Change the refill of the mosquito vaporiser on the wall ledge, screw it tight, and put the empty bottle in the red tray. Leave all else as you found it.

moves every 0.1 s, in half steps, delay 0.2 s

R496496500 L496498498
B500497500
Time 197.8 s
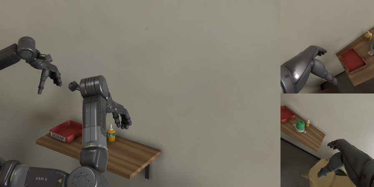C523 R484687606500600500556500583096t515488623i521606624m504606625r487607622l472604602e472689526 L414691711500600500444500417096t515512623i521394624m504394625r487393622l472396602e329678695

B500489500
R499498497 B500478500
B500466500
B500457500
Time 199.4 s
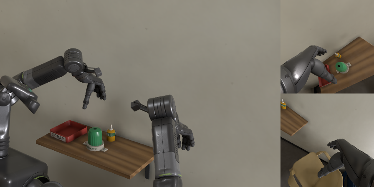C523 R535687571500600500556500583096t515488623i521606624m504606625r487607622l472604602e524688492 L465691676500600500444500417096t515512623i521394624m504394625r487393622l472396602e379678661

B500500500
hold
Li501500500r500513502l500503502
Li502500500m501500500r500546492l502524507
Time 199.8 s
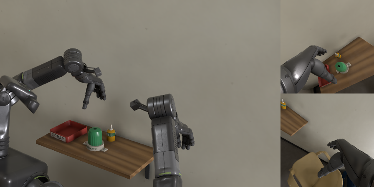C523 R534686572500600499556500583096t515488623i521606624m504606625r487607622l472604602e524688492 L464691677500600500444500417096t515512623i521394624m504394625r487393622l472396602e380678661

Li502500500m502500500r502561468l506556494
Lr503551450l507561465
Lr502522454l505538452
Li501500500r501505474l501510466
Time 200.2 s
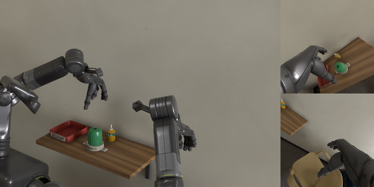C523 R535687571500600500556500583096t515488623i521606624m504606625r487607622l472604602e524689492 L465691676500600500444500417096t515512623i523394624m506394625r489455593l477451597e380678661

Ll500500488
Lt500499500i500503501m500501500r500500497l500500495
L497504501500510500500t500494501i500510501m500507500
L496510503500526500500t500489501i500515501m500512500
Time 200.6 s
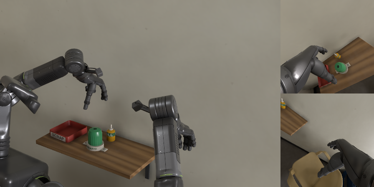C523 R535687571500600500556500583096t515488623i521606624m504606625r487607622l472604602e524689492 L465691676500600500444500417096t515512623i524395624m506394625r490460567l478462562e380678660

L497520505500544500500t500485501i500512500m500512500
L497528505500558500500t500492501i500503500m500510500l501500500
L497532505500564500500t500495500i500502500m500505500
L497532505499566497500t500496500i500503500m500501500
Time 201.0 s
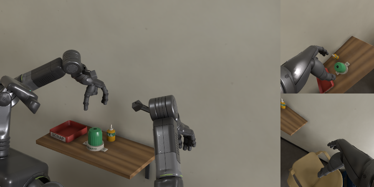C523 R535687571500600500556500583096t515488623i521606624m504606625r487607622l472604602e524689492 L465695677499600500423499436075t515498625i524409625m506407625r490460566l478461560e377684663

L499532506499568497500t500501500i500499500m500501500
L499536506500568500500t500498500i500501500m500502500
L498542504500568500500t500500499m500502500
L497548501500568500500t500499500i500501500e513532500
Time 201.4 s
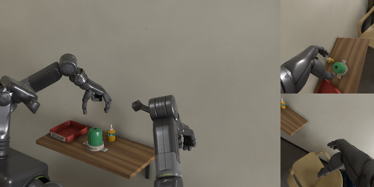C523 R535687571500600500556500583096t515488623i521606624m504606625r487607622l472604602e524689492 L465703678500600500402499480073t515497625i524410626m506410625r490460566l479461560e375693665

L496554498501570498500e516528500
L496556498501568498500e525528495
L498556499500568500500
L497556501500568500500
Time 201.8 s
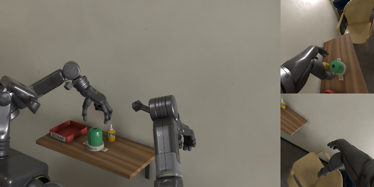C523 R535687571500600500556500583096t515488623i521606624m504606625r487607622l472604602e524689492 L465712678500600500403500523071t515496625i524411626m506411625r490460566l479461560e376698665

L498550499500562500500
L496542500501552498500
L496532500501542498500
L496524500500530500500
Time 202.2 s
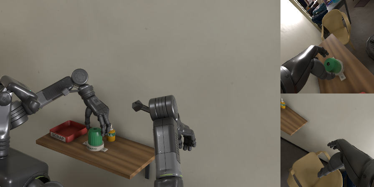C523 R535687571500600500556500583096t515488623i521606624m504606625r487607622l472604602e524689492 L466724678500600500423500564071t515496625i524411626m506411625r490460566l479461560e385702663

L498512499502518501500
L498504499
L496498498500502500500
hold
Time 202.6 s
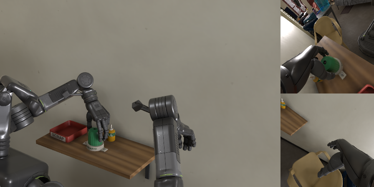C523 R535687571500600500556500583096t515488623i521606624m504606625r487607622l472604602e524689492 L466729678500600500437500577071t515496625i524411626m506411625r490460566l479461560e391702660

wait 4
L496496500
hold
hold
hold
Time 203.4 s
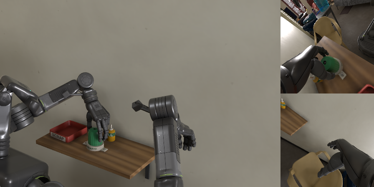C523 R535687571500600500556500583096t515488623i521606624m504606625r487607622l472604602e524689492 L465728678500600500437500578071t515496625i524411626m506411625r490460566l479461560e391702660

L495498502500498500500t500497500i500503500m500504500
L494498503t500492500i500508500m500509500
L494498503500496500500t500489500i500511500m500512500
L496498500500496500500t500490500i500511500m501512500
L496498498501494498500t500491500i500505500m501501500
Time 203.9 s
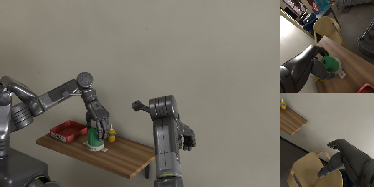C523 R535687571500600500556500583096t515488623i521606624m504606625r487607622l472604602e524689492 L465728679500600500436500577061t515491625i524416626m506417625r490460566l479461560e391702660

L496498500500490500500t500494499m500503499
L496498500500480500500t502477496i499510498m499511497r500500497l500500498
L498498499500468500500t504463490i498518496m499520494l501500497
L498496499501450498500t506459488i498521496m499522493r500500497e447518519
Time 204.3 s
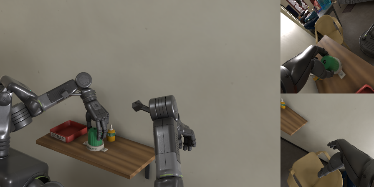C523 R535687571500600500556500583096t515488623i521606624m504606625r487607622l472604602e524689492 L465728679500600500433500574053t514488625i524420626m507419626r490460566l479461560e389703661

L497496501501432498500t508457486i497523495m499524492r500500497l501499497
L497496501500414500500t509457486r500500497
L497496501500402500500t509459487i496522495m500524493r500500497l500500498
L498496499500398500500t507462489i497521496m500522494r500500497l500500498
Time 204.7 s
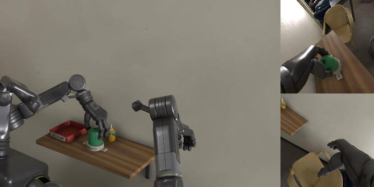C523 R535687571500600500556500583096t515488623i521606624m504606625r487607622l472604602e524689492 L464728679500600500412500548049t512485624i525422625m506421625r490460563l479461557e379707664

L496496498498398499500t504466491i497519497m500519495l500500498
L497498496498396499500t503469492i498517497m500517495r500499497l500499498e489480503
L497498496500396500500t503473494i498515497m501515496l500499498
L499496497500398500500t503475495i498515498
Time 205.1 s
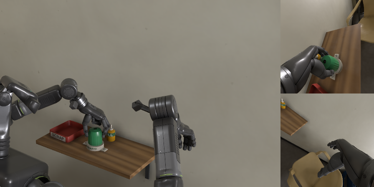C523 R535687571500600500556500583096t515488623i521606624m504606625r487607622l472604602e524689492 L464728679500600500405500469050t516486625i524421626m505421625r490460559l479460553e368706667

L499496497500398500500i498514498m501514497r500499499l500499499
L499496497500396500500l500499499
L499494497499396502500t503472494i498515497m500515496r500499499e581476475
L499494497499396502500t503469493i498517497m500517495r500499499e584454470
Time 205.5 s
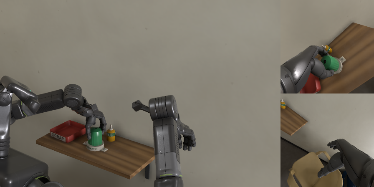C523 R535687571500600500556500583096t515488623i521606624m504606625r487607622l472604602e524689492 L465728679501600500443500418050t516486624i524421626m506421625r490459557l478459552e374703666

L500494496501398503500t503466492i498518497m500518495e579426463
L499494497501396503500r499498499e582418453
L499492497499396502500e583426442
L497494496499394502500e590436430
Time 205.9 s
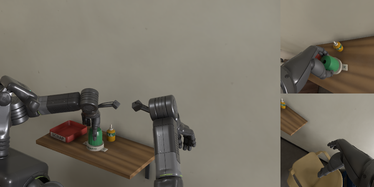C523 R535687571500600500556500583096t515488623i521606624m504606625r487607622l472604602e524689492 L465728679501600500513500401050t515486624i524422625m505421625r490458556l478458551e390694660

L497494496499402502500e589448423
L499492497500438500500
L499492497500476500500t505468492i498517497e526490473
hold
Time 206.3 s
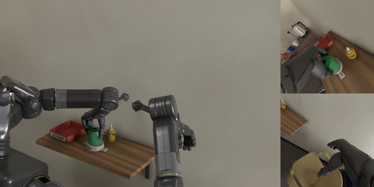C523 R535687571500600500556500583096t515488623i521606624m504606625r487607622l472604602e524689492 L465728679500600500576500434050t515486624i524422626m505421625r490457556l478458551e406681648

hold
hold
Lt502484498i499509499m500509498
L497494496500502500500t499500500i500501500m500501500
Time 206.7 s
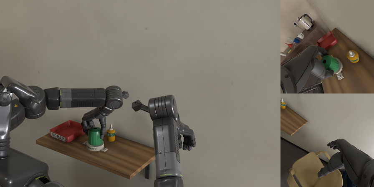C523 R535687571500600500556500583096t515488623i521606624m504606625r487607622l472604602e524689492 L465728679500600500582500443050t515486624i524421626m505421626r490457556l478458551e409680645

L497496496500504500500t500501500i500499500m500499500
L497498496498506499500t500501500i500498500m500498500
L497498496498514499500t500501500i500498500m500498500
L496498498500528500500t500502500i500498500m500498500
L496498500500560500500t500507500i499493500m501492500r500502504l501502502
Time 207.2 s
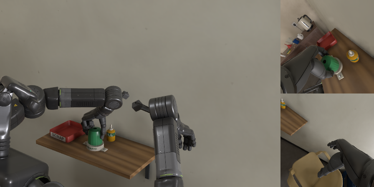C523 R535687571500600500556500583096t515488623i521606624m504606625r487607622l472604602e524689492 L465728679500600500580500440055t516488625i525419626m505419626r490457556l478458551e407679646

L497498501500592500500t500506500r500501503l501503503e426470540
L496496500500610500500t500503500i499496500m501496500r500502507l500501504
L494498499500614500500i500500499m501501500l500501503e402482543
L496498498498614499500i500501500r500500504
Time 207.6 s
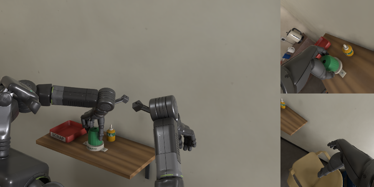C523 R535687571500600500556500583096t515488623i521606624m504606625r487607622l472604602e524689492 L465728679500600500541500409067t515494625i524412626m506411626r490458559l479461553e393674654

L498498499498616499500i500501500r500500502l501500502
L498498499498614499500m500500499r500500502l501500502e410524533
L498498499501612498500r500500502
L498498499501604498500l500500502
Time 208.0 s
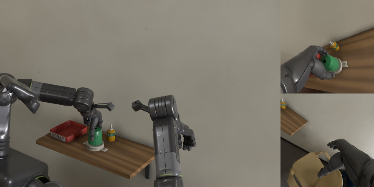C523 R535687571500600500556500583096t515488623i521606624m504606625r487607622l472604602e524689492 L464728679499600500461499408066t515494625i524413626m507413626r490459564l478461556e373676662

L497498501498596499500r500501501
L497498501498592499500l500500502e480540512
L499500502498592499500
L499498502501592498500e522566510
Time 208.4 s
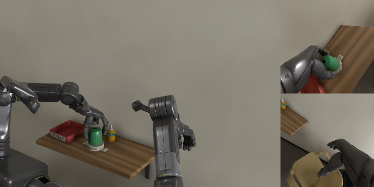C523 R535687571500600500556500583096t515488623i521606624m504606625r487607622l472604602e524689492 L464728679499600500409499458066t515494625i524413626m507413625r490460566l478461559e363684665

L497500501500598500500e547584505
L496500500500602500500
L498500499500600500500
L498496499501596498500
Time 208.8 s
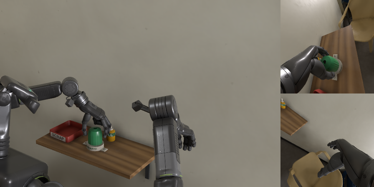C523 R535687571500600500556500583096t515488623i521606624m504606625r487607622l472604602e524689492 L464728679499600500403500525066t515494625i524413626m507413625r490460566l478461560e372697666

L496498498501580498500
L496498498501544498500
hold
hold
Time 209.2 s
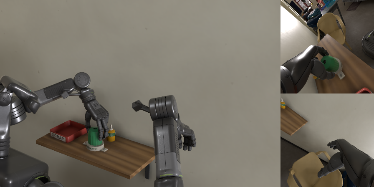C523 R535687571500600500556500583096t515488623i521606624m504606625r487607622l472604602e524689492 L465728679500600499432501574066t515494625i524413626m507413625r490460566l478461560e386697662

hold
L497498501502498501500t500499500i500501500m500502500
L499498502502496501500t500493500i500506500m500507500
L498498499500494500500t500489500i500511500m500512500
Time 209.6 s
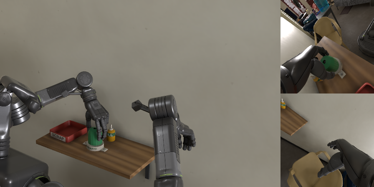C523 R535687571500600500556500583096t515488623i521606624m504606625r487607622l472604602e524689492 L464728679501600500437501578066t515494625i524413626m507413625r490460566l478461560e388697661

L497498501500490500500t500496500i500501500m500502500
L496498500500480500500t501484498i499506499m500506499r500499498l501499498
L496498500500464500500t503468493i499513498m499513496r500500497
L496498498500434500500t504459487i498521496m499520494l501499497
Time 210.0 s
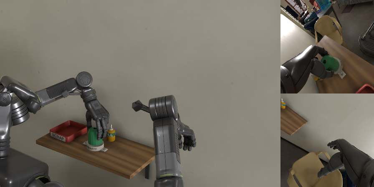C523 R535687571500600500556500583096t515488623i521606624m504606625r487607622l472604602e524689492 L465728679500600500432500574055t515488625i524418626m507419625r490460566l478461560e386697662

L496496498500406500500t504461488r500500497e408498523
L497496496499396497500t504458487i498524496m500522494r500500497l501500498
L497496496499400497500t504462488i499522496m500521494l500500498
L499496497498404499500t504465490i499520497m500519495r500500497l500500498
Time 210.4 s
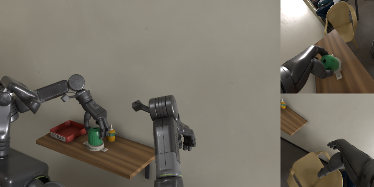C523 R535687571500600500556500583096t515488623i521606624m504606625r487607622l472604602e524689492 L464728679499600500405499530050t515484624i523419625m506420625r490460562l479460556e369697667

L499496497500404500500t504470492i498516497m499516496l500500498e486460497
L499496497500402500500t504475495i498513498m499513497r500499497l500499498e509474496
L499496497500398500500t504478496i499512498m500511498l500499498
L499496497500390500500t503480497i499511499r500499498l500499498
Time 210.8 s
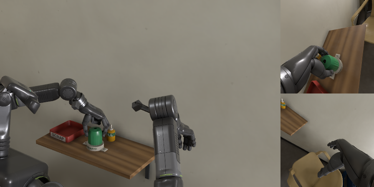C523 R535687571500600500556500583096t515488623i521606624m504606625r487607622l472604602e524689492 L464728679500600500408500461050t514485624i524420625m506421625r490460559l479460554e365691666

L499494497500388500500t503481497r500499498l500499498
L499494497502386501500t503478497i499512499e589464473
L499494497502388501500t504474495i499514498m499514497r500499499
L499492497501386503500t504469493i499515497m499515496r500498499e605474456
